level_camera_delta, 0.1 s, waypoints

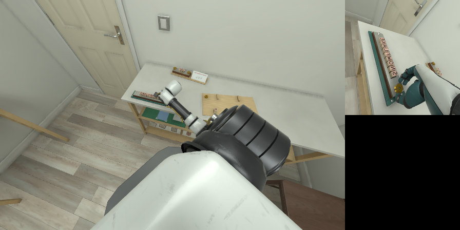R -44 658 543, 2 100 0, -40 1 92, 30, tips 14 25 124, 24 69 126, 6 69 125, -10 40 64, -21 39 59. Base. Head -43 58. Camera 708, 0 85 52, 100 0 0

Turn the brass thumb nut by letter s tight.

R500501502500445501501t500501500i500499500m500499500r500500502l500500501 B500500500 E496499
